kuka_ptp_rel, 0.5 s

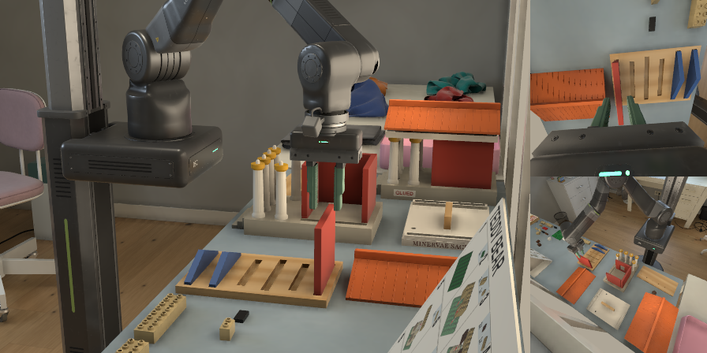R joints 34 57 68 0 56 55, 525 -389 151, 0 0 -100, -100 -2 0, 30. Torso joints 541. Base. Camera 757 -1552 521, -27 93 -27, 96 27 -1

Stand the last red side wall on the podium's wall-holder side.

PTP_REL {A1 0.04, A2 3.18, A3 0.08, A4 0.01, A5 -3.19, A6 0.45}
GRIP(30.1)
